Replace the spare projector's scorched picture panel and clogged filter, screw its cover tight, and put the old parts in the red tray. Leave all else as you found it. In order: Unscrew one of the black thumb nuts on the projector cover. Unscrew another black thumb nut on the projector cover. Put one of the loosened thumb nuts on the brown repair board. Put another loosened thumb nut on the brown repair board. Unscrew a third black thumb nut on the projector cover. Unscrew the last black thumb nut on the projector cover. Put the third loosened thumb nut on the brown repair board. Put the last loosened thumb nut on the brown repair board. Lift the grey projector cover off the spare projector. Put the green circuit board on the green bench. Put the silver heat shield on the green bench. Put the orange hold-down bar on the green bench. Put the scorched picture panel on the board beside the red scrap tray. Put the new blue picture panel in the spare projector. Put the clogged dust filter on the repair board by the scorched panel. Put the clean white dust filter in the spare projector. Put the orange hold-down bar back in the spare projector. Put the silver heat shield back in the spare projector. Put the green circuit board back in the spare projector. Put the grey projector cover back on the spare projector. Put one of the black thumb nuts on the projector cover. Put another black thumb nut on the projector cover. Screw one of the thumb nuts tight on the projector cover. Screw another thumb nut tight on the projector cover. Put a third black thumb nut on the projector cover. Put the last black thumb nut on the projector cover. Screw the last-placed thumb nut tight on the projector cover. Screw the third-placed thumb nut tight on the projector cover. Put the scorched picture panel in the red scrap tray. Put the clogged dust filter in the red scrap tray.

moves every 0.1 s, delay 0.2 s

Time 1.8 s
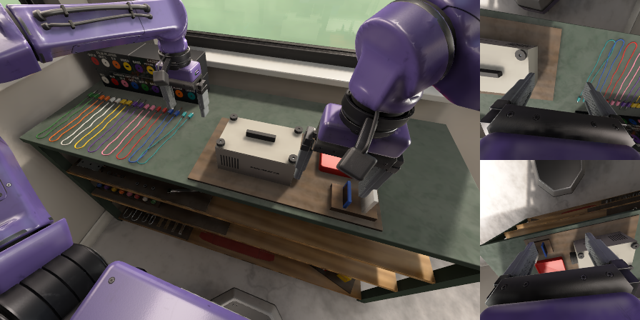C551 R536576296500600500406500534094e600526242 L462592366500600500406500534094e409532301 E520551

hold
E490500
E465501
E434503
E413504
E412503
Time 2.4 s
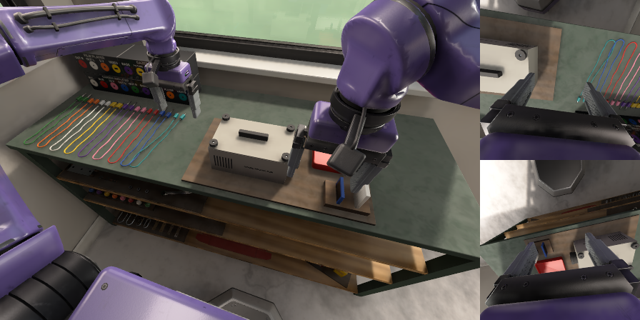C551 R528576300500600500403500523094e598526253 L446592361500600500403500523094e402531290 E513551

E433502
hold
hold
hold
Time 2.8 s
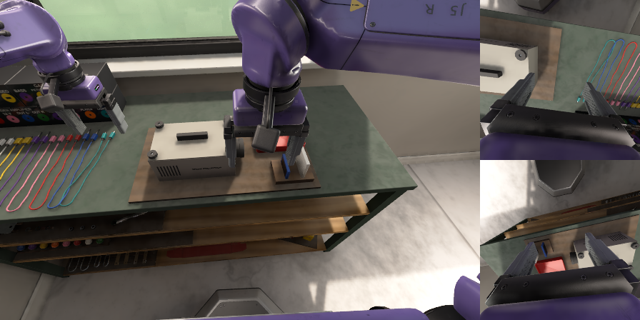C552 R505576306500600500400500492094e586526283 L408592338500600500400500492094e387531257 E495552

hold
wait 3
R500498500 L500498500
R500494500e500494500 L500494500e500494500
R500487500e500487500 L500487500e500487500
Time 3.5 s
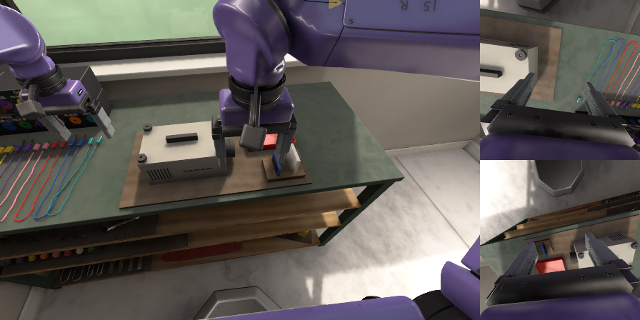C552 R503576306500600500401500490094e584525285 L406592337500600500401500490094e387531255 E494552

R500480500e500480500 L500480500e500480500
R500474499e500476499 L500474499e500476500
R500470499e500474499 L500470499e501473499
R500470500e500473499 L500469500e501472500
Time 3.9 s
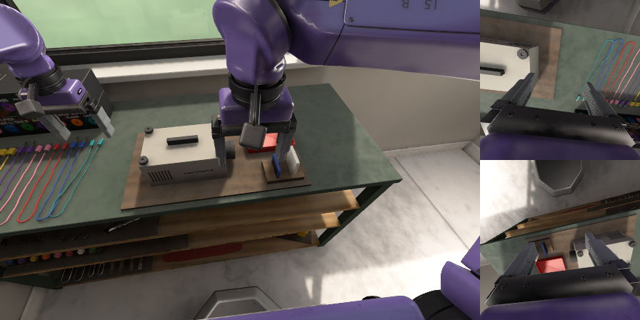C552 R503576306500600500401500490094e584524285 L406591337500600500401500490094e387530255 E494552

R500472500e500473499 L500472500e501473500
R500473500e500474499 L501474500e500474500
R500475500e500475500 L500476500e500475500
R500475500e500475500 L500475500e500475500
